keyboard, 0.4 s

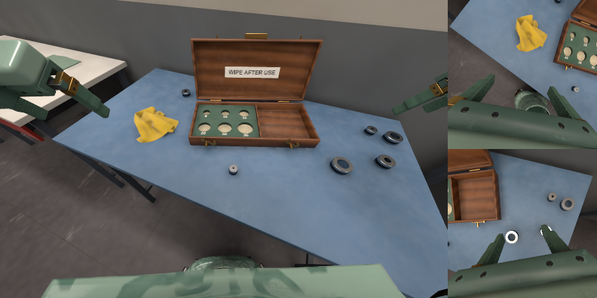R 461 225 295, -6 94 34, 99 2 12, 76. L -292 182 228, -1 94 34, 100 0 4, 110. Base. Camera 444, 0 80 60, 100 0 0

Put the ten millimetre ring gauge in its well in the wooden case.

R> d88 f20 w22 i1 q2 x14
